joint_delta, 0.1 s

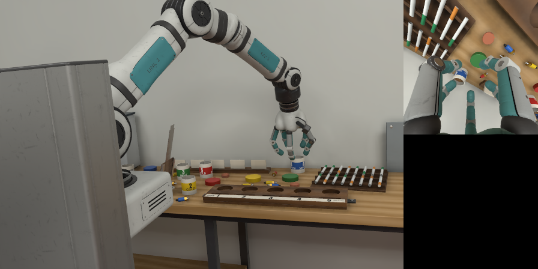R joints 26 44 78 12 43 -107, 710 -281 110, 31 1 -95, 28 96 10, 66, tips 0 -41 147, 38 -12 147, 24 33 147, -24 33 147, -38 -12 147. Torso joints 683. Base. Camera -591 -510 427, 91 38 -18, 37 -92 -9

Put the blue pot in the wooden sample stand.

R498505492499502503501t500500499i500500500m500500500r500500500l500500500 B500500500
